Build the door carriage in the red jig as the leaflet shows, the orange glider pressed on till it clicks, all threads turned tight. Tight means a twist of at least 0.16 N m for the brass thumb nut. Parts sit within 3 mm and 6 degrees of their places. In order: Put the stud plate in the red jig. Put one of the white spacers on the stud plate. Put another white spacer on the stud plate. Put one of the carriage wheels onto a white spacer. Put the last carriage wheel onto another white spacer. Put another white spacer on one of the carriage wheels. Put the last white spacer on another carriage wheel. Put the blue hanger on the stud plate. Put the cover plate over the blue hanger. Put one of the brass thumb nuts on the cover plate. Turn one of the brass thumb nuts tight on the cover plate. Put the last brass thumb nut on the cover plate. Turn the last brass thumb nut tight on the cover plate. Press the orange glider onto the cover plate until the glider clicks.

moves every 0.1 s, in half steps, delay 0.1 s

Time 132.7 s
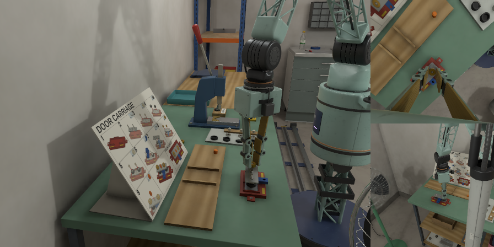C521 R552617466500600500594500534025e597432507

R500500500500582500500
R500500500498582500500
R500500500498582500500
R500500500500568500500
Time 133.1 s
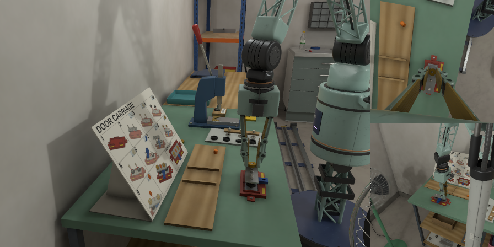C521 R552617466500600500597500474025e597432507

R500500500502536500500
hold
hold
hold
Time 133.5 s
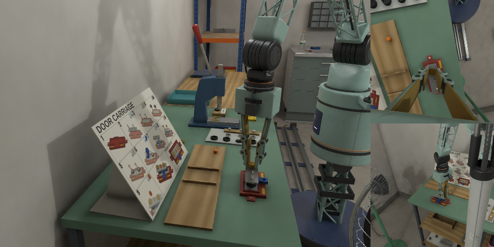C521 R552617466500600500584500446025e597432507

hold
hold
R500502500
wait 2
R500502500500466500510
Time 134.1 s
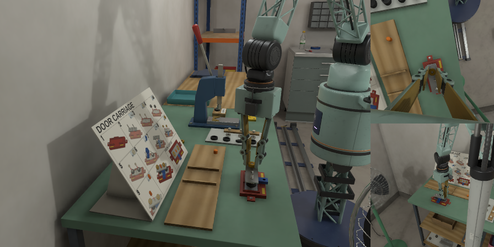C521 R552617466500600500584500446025e597432507

R500502500500432500508
R500502500500416500500
R500500500500416500500
R500500500500418500500
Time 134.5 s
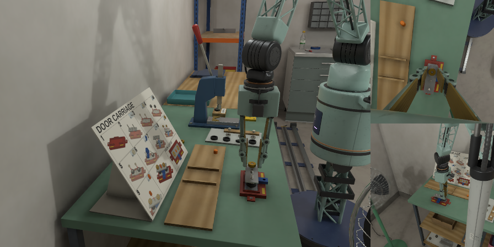C521 R552617466500600500600500490033e597432507

R500500500500418500500
R500500500500418500500
R500498500500418500500
R500500500500418500500
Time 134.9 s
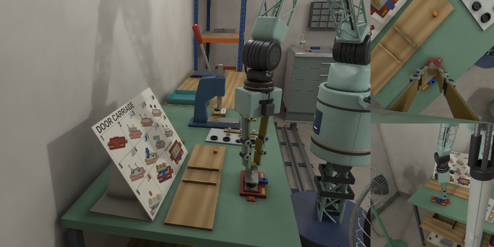C521 R552617466500600500587500549033e597432507

R500500500500416500500
R500500500500418500500
R500500500500418500500
R498500500500418500500
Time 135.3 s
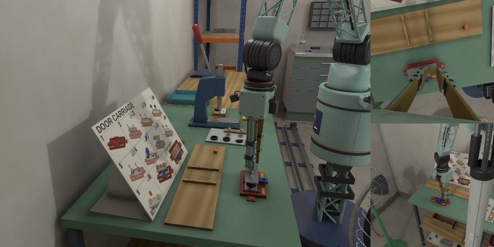C521 R552617466500600500543500590033e597432507

R500500500500418500500
R500500500500418500500
R500500500500418500500
R500500500500418500500
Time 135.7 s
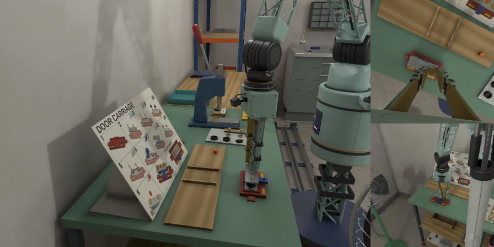C521 R552617466500600500484500599033e597432507

R500498500500418500500
R500500500500418500500
R500500500500418500500
R500500500500416500500
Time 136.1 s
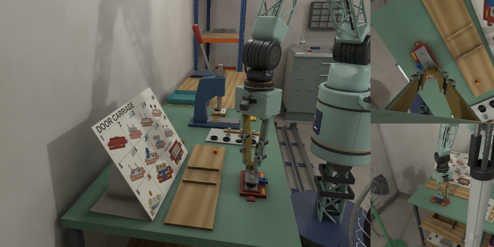C521 R552617466500600500430500571033e597432507

R500500500500418500500
R500500500500418500500
R500500500500418500500
R500500500500418500500
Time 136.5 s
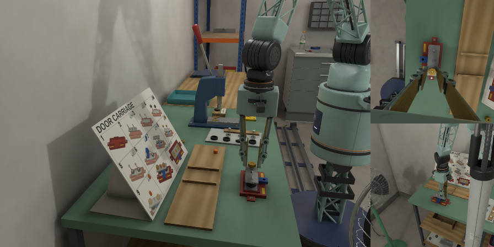C521 R552617466500600500402500518033e597432507

R500500500500418500500
R500500500500418500500
R500500500500418502500
R500500500500418502500
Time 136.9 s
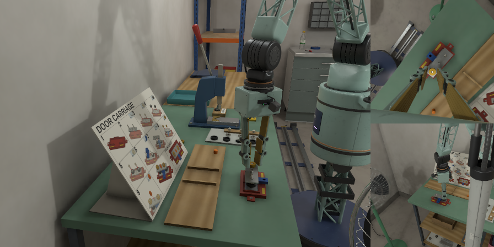C521 R552617466500600500409500459033e597432507

R500500500500418500500
R500500500500438500482
R500500500500498500500
R500500500500554500500
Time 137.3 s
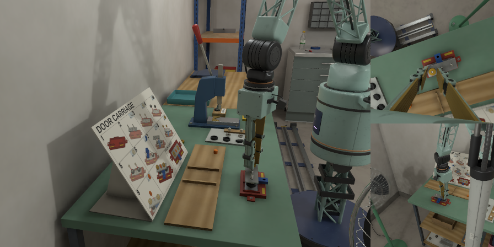C521 R552617466500600500439500421032e597432507

R500500500500580500500
R500500500500586500500
R500500500500584500500
R500500500500584500500
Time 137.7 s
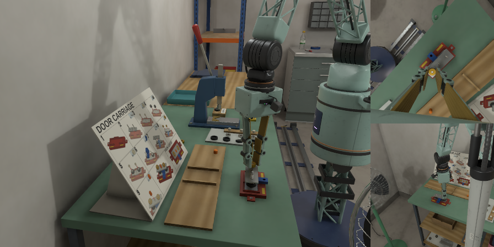C521 R552617466500600500406500466024e598431507

R500500500500582500500
R500500500500582500500
R500500500498582500500
R500500500498582500500
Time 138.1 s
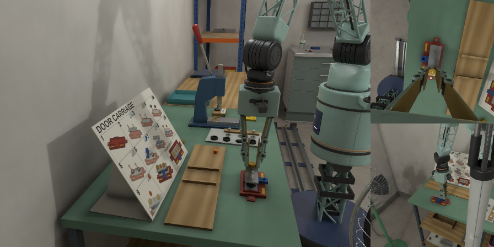C521 R552617466500600500404500526024e598432507

R500500500500584500500
R500500500500584498500
R500500500500582500500
R498500500500582500500
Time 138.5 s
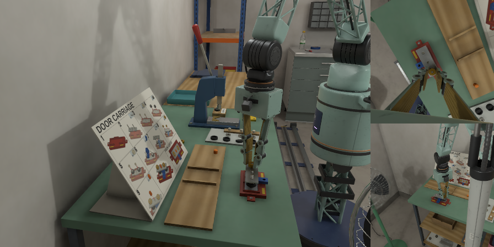C521 R552617466500600500436500577024e598432507

R500500500500582500500
R500500500498582500500
R500500500500582500500
R500500500500582500500
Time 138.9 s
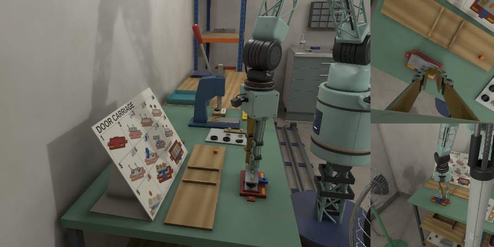C521 R552617466500600500492500600024e597432507

R500500500498582500500
R500500500498584500500
R500500500500584500500
R500500500500582500500
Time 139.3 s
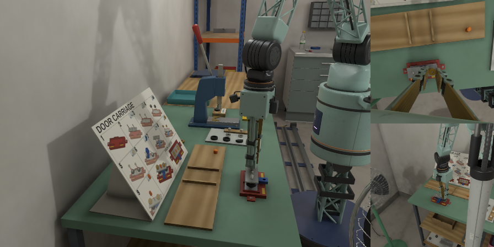C521 R552617466500600500551500586024e597432507

R500500500500582502500
R500500500500582500500
R500500500500582500500
R498500500498582500500
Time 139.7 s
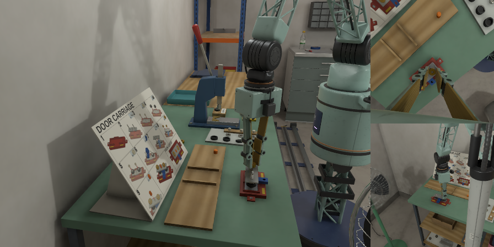C521 R552617466500600500591500542024e597432507

R500500500500582502500
R500500500500584502500
R500500500500584500500
R500500500500582500500
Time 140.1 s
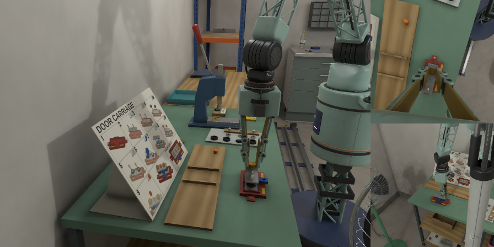C521 R552617466499600500598501481024e598432507

R500500500500566500500
R500500500500534502500
R500500500500510500500
hold
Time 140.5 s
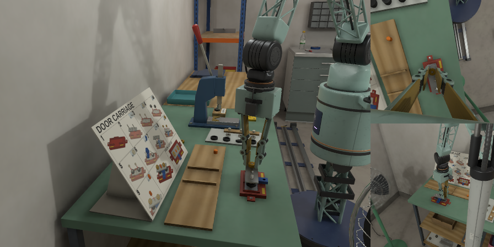C521 R552617466500600500584500446024e598432507

hold
R500500500500466500510
R500500500500432500509
R500500500500418500500
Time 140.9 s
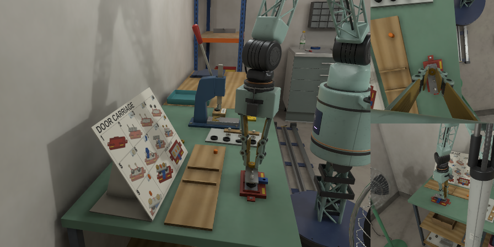C521 R552617466500600500592500460027e597432507

R500500500500416500500
R500500500500416500500
R500500500500418500500
R500500500500418500500
